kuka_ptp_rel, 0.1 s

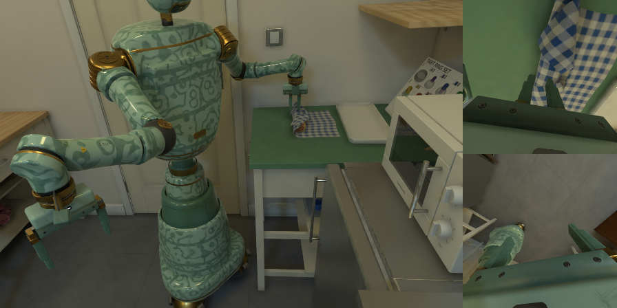R joints 71 2 68 89 59 144 42, 408 -549 1017, 0 0 -100, 0 -100 0, 110. L joints -35 41 49 116 102 -128 -21, 198 552 908, 0 0 -100, 80 60 1, 25. Torso joints 371. Base. Camera 976 -632 1478, -63 60 -50, 72 70 -7

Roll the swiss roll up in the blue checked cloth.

L: PTP_REL {A1 -1.03, A2 -1.32, A3 0.50, A4 1.67, A5 -0.16, A6 -0.33, A7 0.28}
L: GRIP(20.5)
